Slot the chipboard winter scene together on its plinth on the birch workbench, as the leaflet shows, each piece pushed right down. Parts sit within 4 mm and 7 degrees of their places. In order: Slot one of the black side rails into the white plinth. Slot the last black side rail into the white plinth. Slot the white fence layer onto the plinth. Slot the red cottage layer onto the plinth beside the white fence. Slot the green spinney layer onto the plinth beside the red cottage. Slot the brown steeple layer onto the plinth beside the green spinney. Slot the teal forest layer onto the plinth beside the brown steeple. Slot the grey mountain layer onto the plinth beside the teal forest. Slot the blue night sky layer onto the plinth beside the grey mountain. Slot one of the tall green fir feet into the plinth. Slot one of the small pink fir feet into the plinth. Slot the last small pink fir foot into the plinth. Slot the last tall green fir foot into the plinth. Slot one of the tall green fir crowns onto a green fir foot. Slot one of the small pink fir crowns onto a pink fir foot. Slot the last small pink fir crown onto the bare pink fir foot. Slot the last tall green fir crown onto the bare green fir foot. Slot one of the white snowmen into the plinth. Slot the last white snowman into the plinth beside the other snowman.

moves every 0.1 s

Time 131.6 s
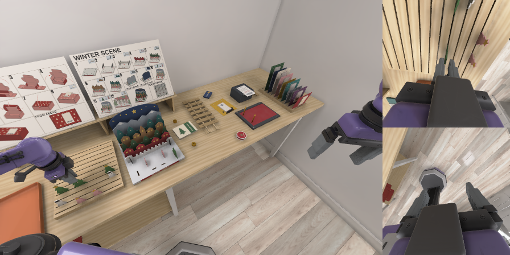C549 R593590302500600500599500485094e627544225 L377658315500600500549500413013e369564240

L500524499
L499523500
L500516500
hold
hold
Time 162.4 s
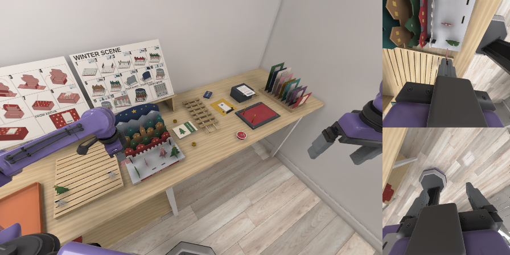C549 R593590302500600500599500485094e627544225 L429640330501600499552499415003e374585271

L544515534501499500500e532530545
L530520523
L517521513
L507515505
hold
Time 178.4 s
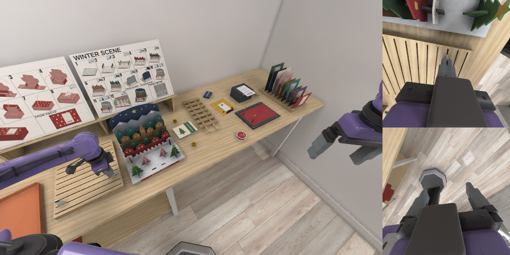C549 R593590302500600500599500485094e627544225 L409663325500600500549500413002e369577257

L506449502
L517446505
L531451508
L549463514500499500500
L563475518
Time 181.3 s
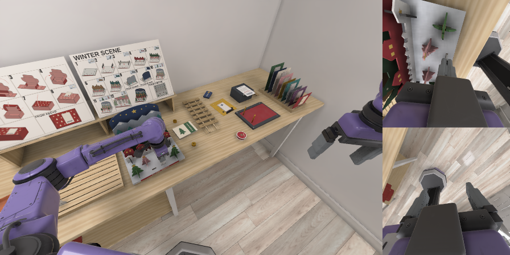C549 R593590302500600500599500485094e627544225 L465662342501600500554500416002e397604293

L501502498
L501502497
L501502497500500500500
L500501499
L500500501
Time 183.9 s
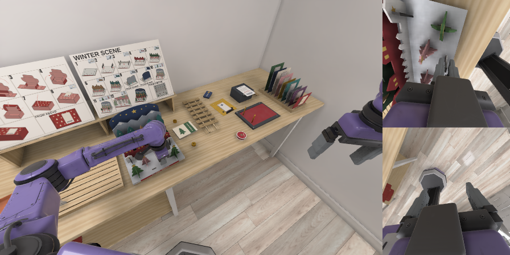C549 R593590302500600500599500485094e627544225 L465665341501600501554500416013e397605292

L495460498e492485501
L489452495e487478499
L476455488e476476489
L461464481499501500500e466476476
L444479473
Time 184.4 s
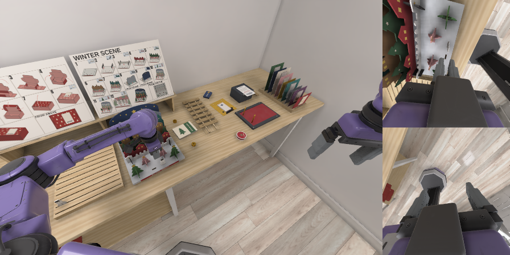C549 R593590302500600500599500485094e627544225 L458648338501600501553500416013e389597289

L433491468
L427499465499501501500
L426503464
L426504463499501501500
L426505463
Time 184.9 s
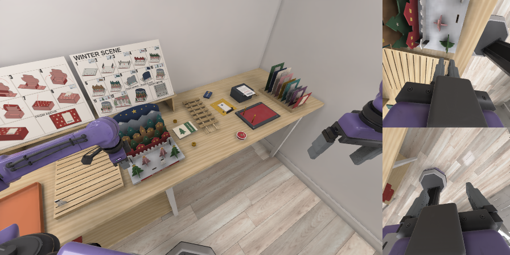C549 R593590302500600500599500485094e627544225 L429646324501600501552500415013e371580263

L426504464499501500500e489446433
L426504464499502500500e498448437
L425504464
L426504465500501501500
L427505465
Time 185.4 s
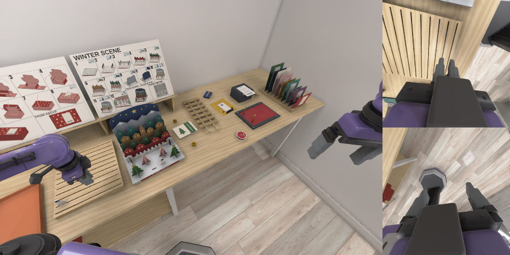C549 R593590302500600500599500485094e627544225 L397648308501600500551500414013e370559236

L430507467500501501500
L438511470
L447515475
L463519482
L476520489
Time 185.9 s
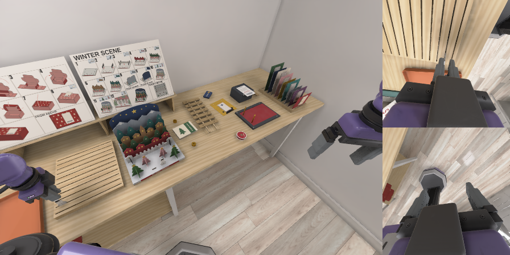C549 R593590302500600500599500485094e627544225 L371653296500600500550500413013e373555224

L489515494
hold
hold
hold
hold
hold
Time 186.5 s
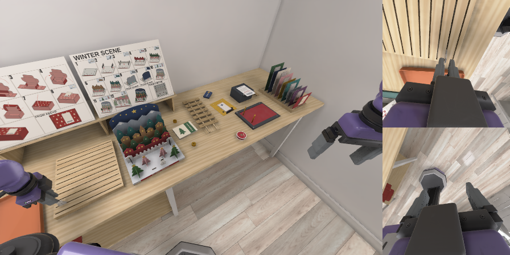C549 R593590302500600500599500485094e627544225 L369657294500600500550500413013e373556224

hold
L500509501500501500500
L500518501
L500524501
L500523501
L500515500
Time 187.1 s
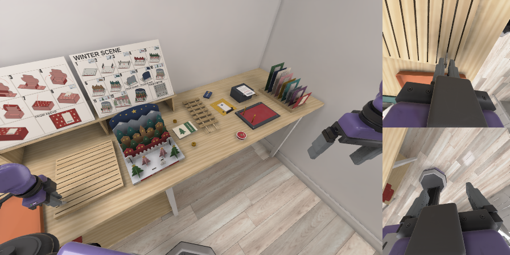C549 R593590302500600500599500485094e627544225 L369664295500600500549500413013e371559227

hold
L500501499
hold
L500500500500500500487
hold
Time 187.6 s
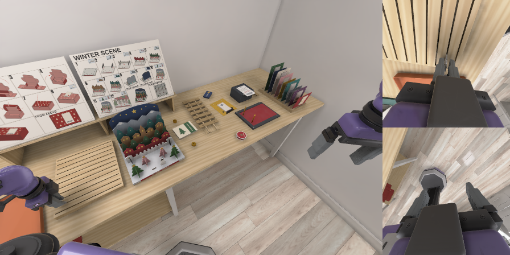C549 R593590302500600500599500485094e627544225 L369666295500600500549500413013e371559228

hold
hold
hold
hold
L500489500
L501477500
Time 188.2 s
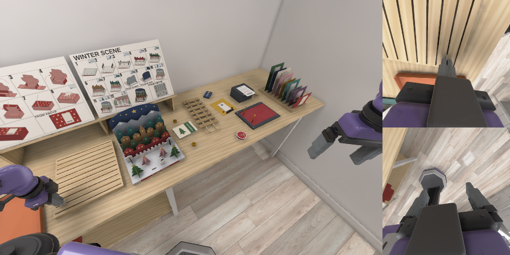C549 R593590302500600500599500485094e627544225 L369664294500600500549500413002e371559228

L504460502
L509451504e509482484
L520449509
L532455514
L548466522499499500500
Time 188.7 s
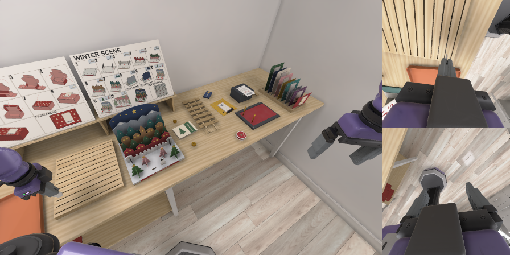C549 R593590302500600500599500485094e627544226 L376644298499600500549501413002e374553222

L560476528
L569485532
L573490534500499499500
L574493534
L574494534
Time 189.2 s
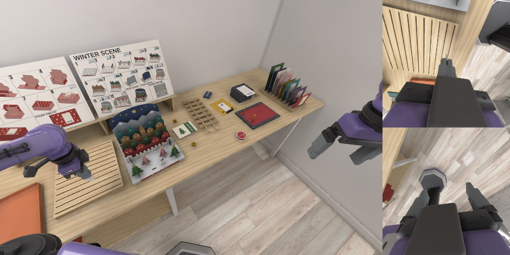C549 R593590302500600500599500485094e627544225 L405638312499600499551500414002e370558238

L574495534500499499500
L574495534
L574495534501498500500e516562575
L573496534501498500500e528558574
L569502532
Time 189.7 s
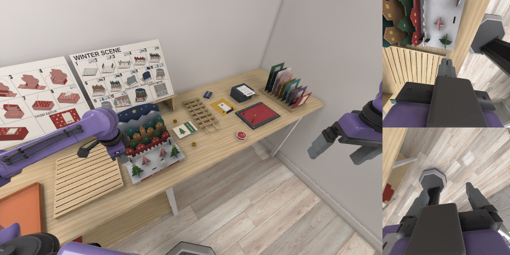C549 R593590302500600500599500485094e627544225 L437636327500600499552500415002e373583268

L562511528
L549525522
L536537516501499500500
L522547509e518527511
L511551504e511526501
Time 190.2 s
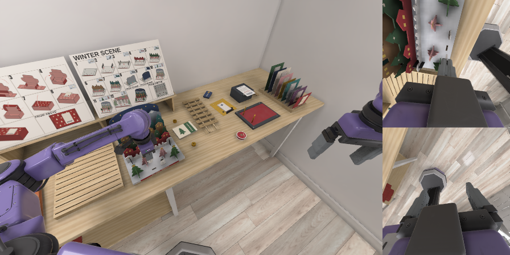C549 R593590302500600500599500485094e627544225 L455649335499600500553500415002e386597286

L503546501
L500537500
L499522499
hold
hold
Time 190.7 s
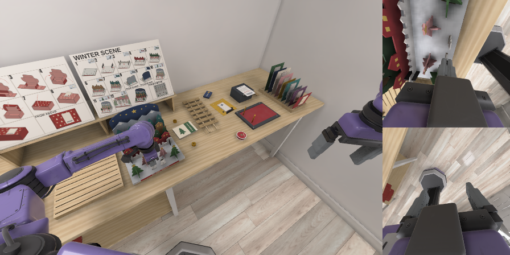C549 R593590302500600500599500485094e627544225 L455661335500600500553500415002e388603285

hold
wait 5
L499502500
L499504500500500499500
L499505500
hold
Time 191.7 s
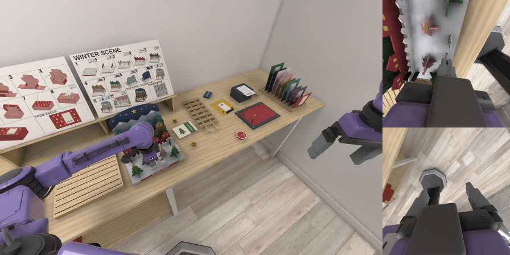C549 R593590302500600500599500485094e627544225 L455662335500600500553500415002e388603285

L500502500
L501501499
L501501498
hold
L500500500
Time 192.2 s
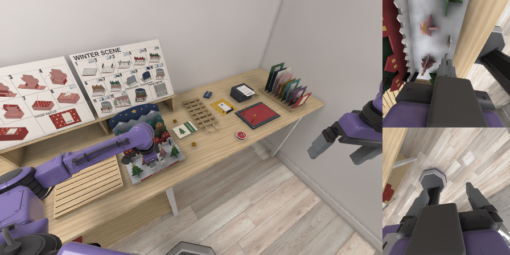C549 R593590302500600500599500485094e627544225 L455662335500600500553500415002e388603284

L499500501
L498500502
L498500503
L499501502
L500503501
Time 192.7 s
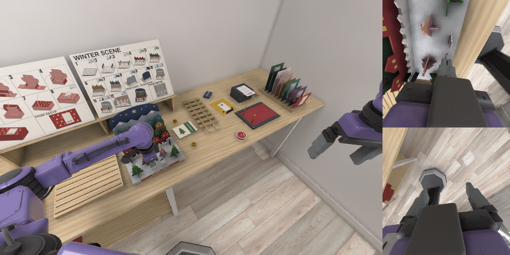C549 R593590302500600500599500485094e627544225 L455663335501600500553499415003e388603285

L500505500
L500507499
L500508499
L500507499
L500505500
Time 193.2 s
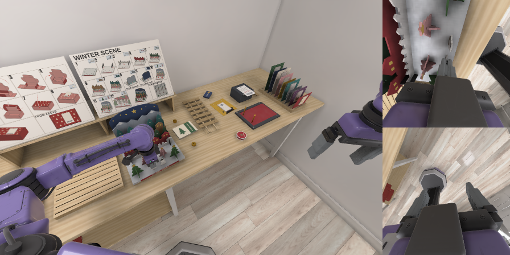C549 R593590302500600500599500485094e627544225 L455665335500600500553500415003e388603284

hold
hold
hold
L500503500499500500511
Le501505498
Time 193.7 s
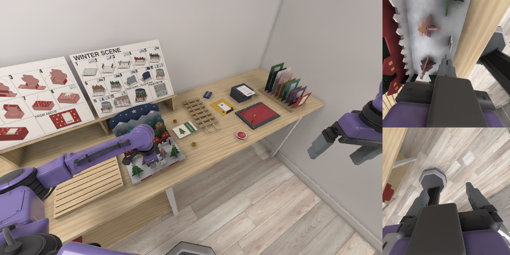C549 R593590302500600500599500485094e627544225 L455665335500600500553500415013e388604285

hold
hold
hold
hold
hold
hold
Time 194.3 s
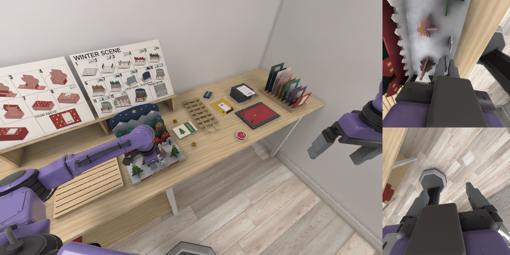C549 R593590302500600500599500485094e627544225 L455666335500600500553499415013e389605284

L500490500
L500479500
L500464500
L500455500e495484504
L498449499e495482504
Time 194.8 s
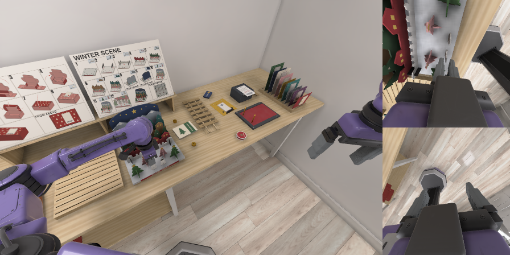C549 R593590302500600500599500485094e627544225 L455654335500600500553500415013e387600285

L496448498500501500540e494482502
L488451494500500500540
L479455489500500500540
L466462482499500500540
L455468477
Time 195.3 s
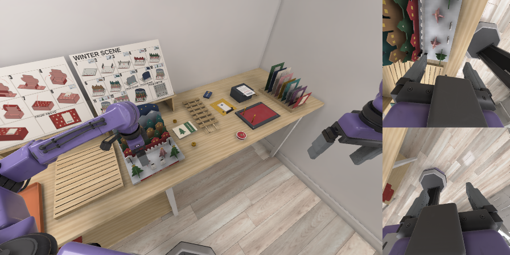C549 R593590302500600500599500485094e627544225 L447634331501600500553500415094e381591282

L447476473
L444483471
L445488470
L448489472
L458491477
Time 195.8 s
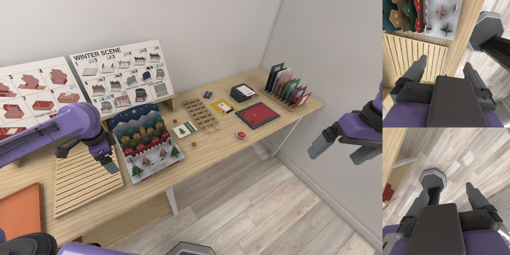C549 R593590302500600500599500485094e627544225 L426628320501600500553500415094e370575258

L469494484
L482497491
hold
hold
hold
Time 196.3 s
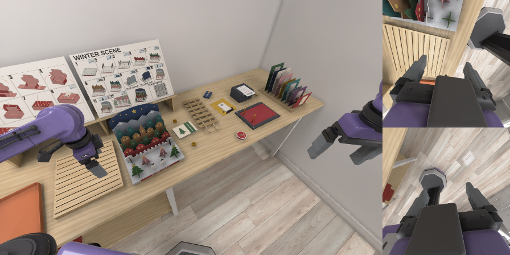C549 R593590302500600500599500485094e627544225 L418626316501600499553499415094e368569248

hold
hold
hold
hold
hold
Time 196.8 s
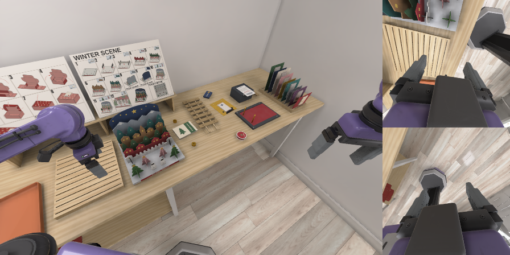C549 R593590302500600500599500485094e627544225 L418626316501600499553499415094e368570248

hold
hold
hold
hold
hold
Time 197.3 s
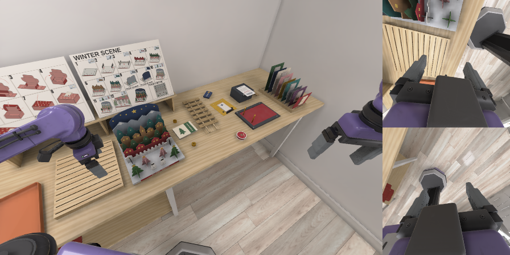C549 R593590302500600500599500485094e627544225 L418626316501600499553499415094e368570248

done
